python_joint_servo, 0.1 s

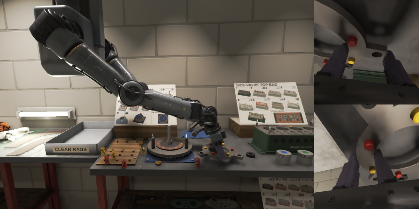R joints 42 -7 -24 36 -3 -60 32, 680 -80 38, 33 -3 -94, 8 100 0, 32. L joints 36 -10 -16 41 8 -49 5, 696 65 41, 50 -6 -86, 12 99 0, 66. Torso joints 539. Base. Camera 426 -847 419, -6 98 -18, 100 5 -2
right.servo_j([0.736, -0.124, -0.420, 0.623, -0.052, -1.043, 0.558])
right.gripper.move(0.032)
left.servo_j([0.632, -0.183, -0.272, 0.718, 0.137, -0.851, 0.088])
left.gripper.move(0.066)
torso.move(0.539)
base.move(0.000, 0.000, 0.000)

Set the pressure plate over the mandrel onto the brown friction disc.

right.servo_j([0.739, -0.125, -0.426, 0.629, -0.038, -1.052, 0.567])
right.gripper.move(0.022)
left.servo_j([0.632, -0.184, -0.280, 0.722, 0.152, -0.856, 0.090])
left.gripper.move(0.056)
torso.move(0.564)
